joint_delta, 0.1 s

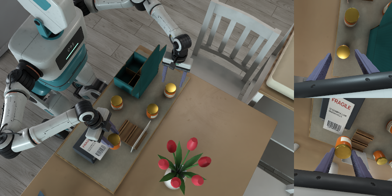R joints 118 57 -97 108 -85 85 -138, 500 -256 178, 34 5 -94, -16 99 0, 53. L joints 111 20 -110 54 -58 84 -50, 605 136 138, 3 -20 -98, -99 -17 0, 76. Torso joints 202. Base. Camera 767 -545 1428, -16 38 -91, 89 45 3

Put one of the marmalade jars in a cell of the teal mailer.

R527472497572522500598490 B500500500
